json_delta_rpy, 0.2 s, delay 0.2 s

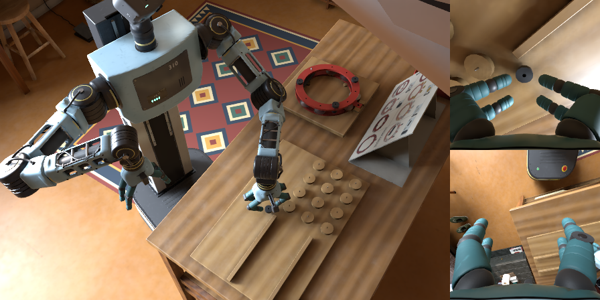R 355 -242 214, 0 0 -100, 0 100 0, 112, tips 19 -66 131, 19 66 131, -19 66 131, -19 -66 131. L 542 59 18, 0 1 -100, -39 -92 -1, 34, tips 18 25 110, 19 -25 110, -19 -25 109, -19 25 110. Base. Camera 1030 -386 1248, -49 32 -81, 62 78 -7

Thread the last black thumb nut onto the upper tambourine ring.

{"left": {"position": {"x": -0.1, "y": 0.3, "z": -2.0}, "grip": 0.30}}
